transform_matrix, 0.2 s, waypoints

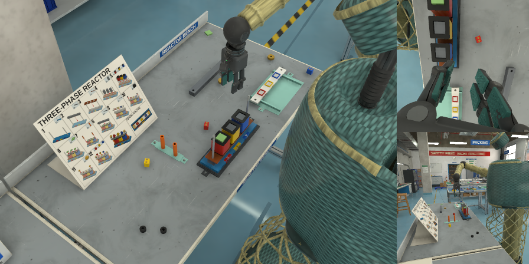R 539 -141 224, 0 0 -100, 99 -14 0, 42. Base. Camera -100 744 1253, 43 -47 -77, -74 -68 0
matrix: 0.136 0.991 -0.002 0.539 0.991 -0.136 -0.003 -0.141 -0.003 -0.002 -1.000 0.224; gripper: 0.042
base: 0.000 0.000 0.000

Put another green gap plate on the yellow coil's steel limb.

matrix: 0.119 0.993 -0.003 0.553 0.993 -0.119 -0.002 -0.163 -0.003 -0.002 -1.000 0.215; gripper: 0.052
